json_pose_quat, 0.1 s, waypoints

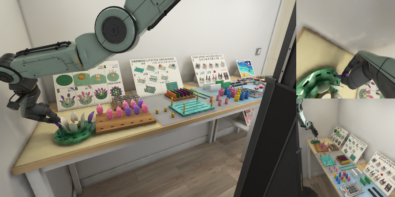R 739 18 68, -31 -56 -77, 92 4 -40, 0, tips 20 45 148, 23 64 150, 8 54 76, -14 52 67. Base. Camera 209 425 357, 24 -90 -36, -97 -25 -2
{"arm": {"position": [0.739, 0.018, 0.068], "rotation": [0.066, 0.606, 0.720, -0.332], "gripper": 0.000, "thumb": [0.020, 0.045, 0.148], "index": [0.023, 0.064, 0.150], "middle": [0.008, 0.054, 0.076], "ring": [-0.014, 0.052, 0.067]}, "base": [0.000, 0.000, 0.000]}

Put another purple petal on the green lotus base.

{"arm": {"position": [0.737, 0.018, 0.067], "rotation": [0.064, 0.607, 0.721, -0.329], "thumb": [0.022, 0.055, 0.145], "index": [0.024, 0.055, 0.147], "ring": [-0.014, 0.051, 0.067]}, "base": [-0.001, 0.000, 0.000]}
